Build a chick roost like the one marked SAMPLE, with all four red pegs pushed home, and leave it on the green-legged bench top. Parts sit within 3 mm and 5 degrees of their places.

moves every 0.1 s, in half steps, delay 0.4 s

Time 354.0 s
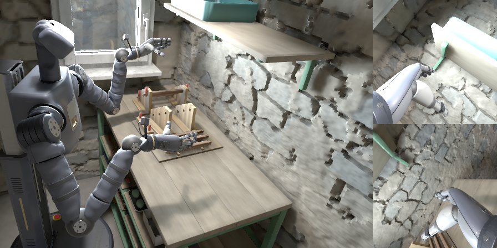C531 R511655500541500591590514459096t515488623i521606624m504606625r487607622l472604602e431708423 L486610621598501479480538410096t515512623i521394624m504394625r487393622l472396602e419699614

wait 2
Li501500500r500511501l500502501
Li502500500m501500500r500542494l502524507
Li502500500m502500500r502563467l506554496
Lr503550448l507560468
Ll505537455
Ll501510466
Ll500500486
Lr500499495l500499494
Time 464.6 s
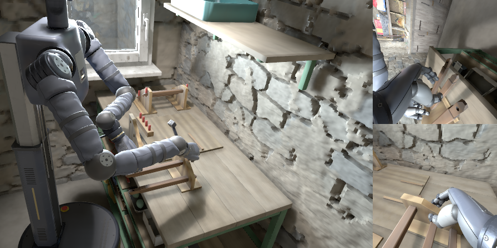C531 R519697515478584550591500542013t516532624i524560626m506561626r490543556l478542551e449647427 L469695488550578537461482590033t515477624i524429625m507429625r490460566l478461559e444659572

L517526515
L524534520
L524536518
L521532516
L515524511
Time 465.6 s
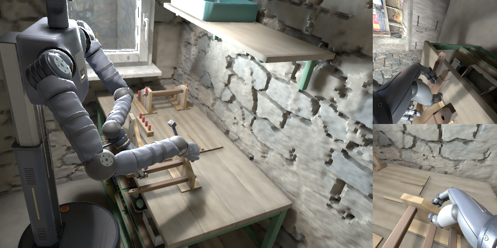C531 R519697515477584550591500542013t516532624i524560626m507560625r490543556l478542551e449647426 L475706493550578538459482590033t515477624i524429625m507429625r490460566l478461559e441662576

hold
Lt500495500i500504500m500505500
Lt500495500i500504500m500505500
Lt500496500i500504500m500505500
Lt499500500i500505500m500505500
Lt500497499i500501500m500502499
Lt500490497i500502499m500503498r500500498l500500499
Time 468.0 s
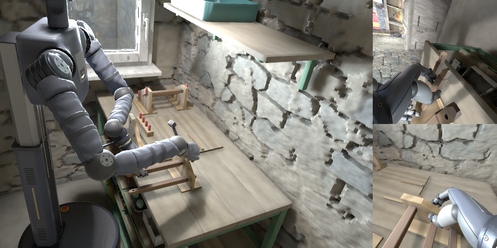C531 R519697515477584550591500542013t516532624i524560626m507560625r490543556l478542551e449647426 L476705492547580537459483589018t516469624i524435625m507437625r490459557l478458551e442661576

L510500505
hold
hold
Lt501490497i499505499m499505498
Lt500497499i500502499m500502499
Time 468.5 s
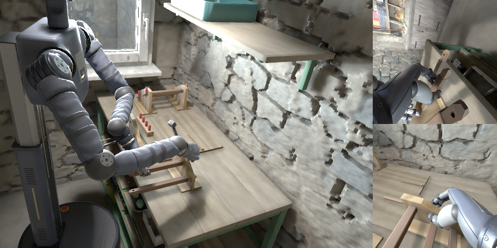C531 R519697515477584550591500542013t516532624i524560626m507560625r490543556l478542551e449647426 L478704493546581536458483589018t516469624i524435625m507437625r490457556l478458551e443661577

Lt500501500i500499500m500499500
Lt500502500i500498500m500498500
Lt500503500i500496500m500497500
Lt500504500i500496500m500496500
Lt499506500i500495500m500493500r500502503l501502502
Lt499505500l500501503
Lr500502507l500502506
Lr500500504
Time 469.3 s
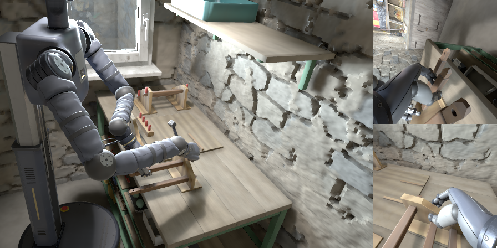C531 R519697515477584550591500542013t516532624i524560626m507560625r490543556l478542551e449647426 L479704494546581536458483589024t516473624i524432625m507434625r490457556l478458551e443661578

Lr500500503l500500503
Lr500500502l501500502
Lr500500502
Lr500500502
Lr500500502l500500501
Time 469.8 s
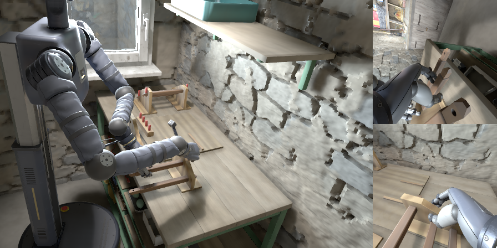C531 R519697515477584550591500542013t516532624i524560626m507560625r490543556l478542551e449647426 L479704494546581536458483589035t515478624i524428625m507428625r490459563l478461557e443661578

hold
Lr500501501
hold
L500496500
L500484500
L500470498
L494458495
Rt501514496i497489496 L487448493500502500500e515486493
L493446507498514500500
L502448524498528502500
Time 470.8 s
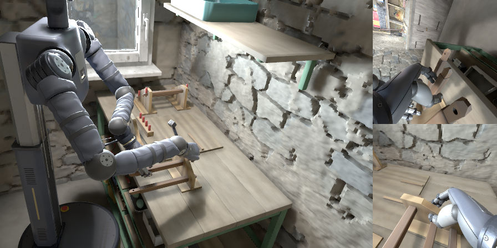C531 R519697515477584550591500542013t516532624i524560626m507560625r490543556l478542551e449647426 L479703493546581536458483589035t515478624i524428625m507428625r490460566l479461559e443661577

L509452537496534502500
L513456541496536502500
L515460541496536502500
L513462541496536502500
L512466543496536502500
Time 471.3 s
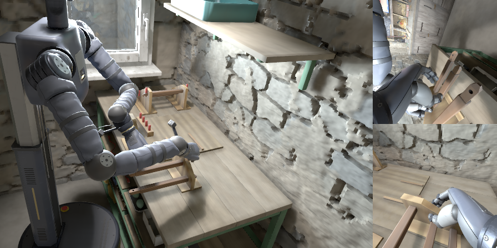C531 R519697515477583550591499542013t516532624i523560626m507560625r490543556l478542551e449647427 L477689494549582530469484594035t515478624i524428625m507428625r490460566l479461559e448657582

L510470547496536502500
L504476552496536502500
L497484556496536502500
L491494561496536502500
L487500563496536504500
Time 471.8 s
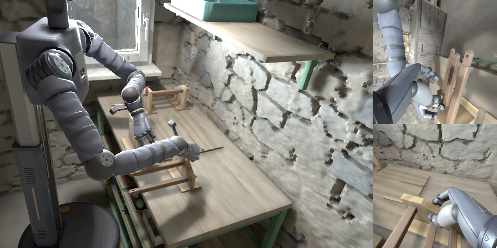C531 R519697515477584550591500542013t516532624i523559626m507560625r490543556l478542551e449647426 L481678505555583509503488599035t515478624i524428625m507428625r490460566l479461559e453647603

L483502564498536504500
L481502566498534504500
L475506568498534506500
L470510571498534506500
L466512571498532504500
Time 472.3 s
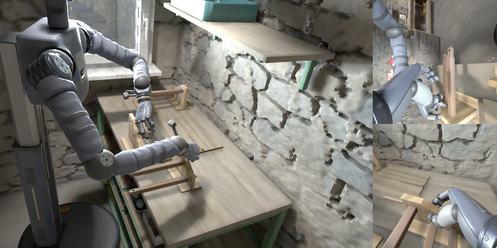C531 R519697515477584550591500542013t516532624i523559626m507560625r490543556l478542551e449647426 L479674520552584487537492593035t515478624i524428625m507428625r490460566l479461559e450636625

L465514569500532504500
L465514567500532504500
L465514567500530504500
L463514567500530504500e461480533
L465514565500528504500
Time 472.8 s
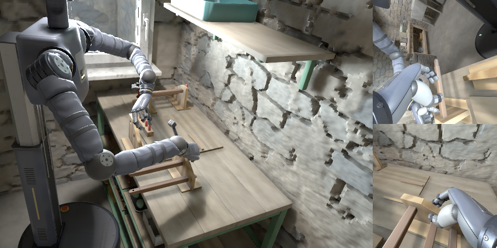C531 R519697515477584550591500542013t516532624i523559626m507560625r490543556l478542551e449647426 L472676538543585470564495577035t515478624i524428625m507428625r490460566l479461559e440627642

L467514563500528504500
Ri499490497 L469512559500526504500
L476510546500520504500
L482508532500514502500
L491504517500508500500
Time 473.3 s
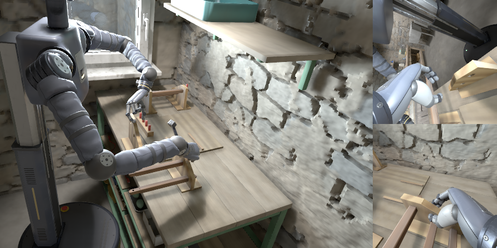C531 R519697515477584550591500542013t516532624i523559626m507560625r490543556l478542551e449647426 L461680557530586459583498556035t515478624i524428625m507428625r490460566l479461559e428622652

hold
hold
hold
hold
L504512494
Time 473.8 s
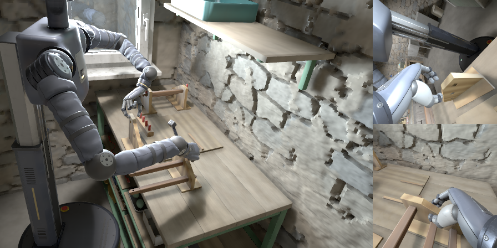C531 R519697515477584550591500542013t516532624i524559626m507560625r490543556l478542551e449647426 L455682567521586454591500541035t515478624i524428625m507428625r490460566l479461559e422620656

L507526487500502502500
L511536483
L512540479
L510540479
L509536481
L507530485
